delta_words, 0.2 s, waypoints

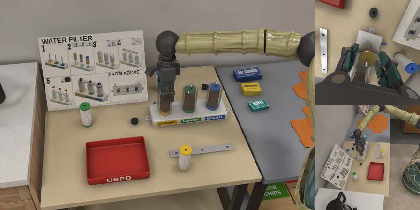R 54 996 1097, 0 100 -1, -16 1 99, 56. Camera 1132, 2 70 72, 100 -2 0

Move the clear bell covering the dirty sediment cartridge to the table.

R up 44 tipaway 0 close 10
